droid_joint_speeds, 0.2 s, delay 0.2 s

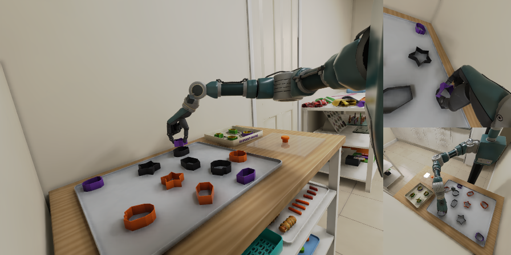R joints 75 47 -72 80 80 -58 -1, 668 -194 940, 0 1 -100, 86 51 0, 19, tips 15 22 124, 15 69 125, 7 45 62, -10 43 55, -22 42 51. Torso joints 666. Base. Camera 128 314 1147, 65 -73 -21, -75 -65 -12

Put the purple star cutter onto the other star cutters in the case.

[-0.08, 0.31, 0.14, -0.23, 0.00, 0.01, -0.02, 0.96, 0.000, 0.000, 0.000, 0.000, 0.000, 0.000, 0.000, 0.000, 0.000, 0.000, 0.000, 0.000, 0.000, 0.000, 0.000, 0.000, 0.000, 0.000, 0.00]
